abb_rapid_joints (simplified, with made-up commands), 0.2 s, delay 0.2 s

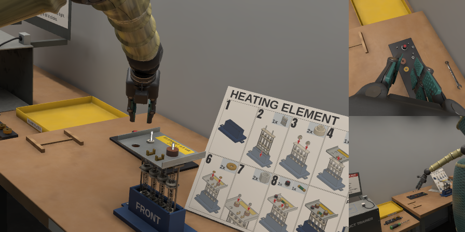R joints 118 23 46 94 126 27 -13, 857 25 127, 28 48 -83, 86 -51 0, 32. Torso joints 594. Camera 169 -1254 646, 49 80 -34, 86 -50 9
MoveAbsJ [118.0,23.2,46.2,94.0,125.6,26.6,-12.7], v10, fine, tool0;
g_MoveTo 31.7;
Set_torso [594.4];

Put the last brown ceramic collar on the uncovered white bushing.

MoveAbsJ [111.6,20.4,49.7,89.0,125.6,26.9,-18.0], v150, fine, tool0;
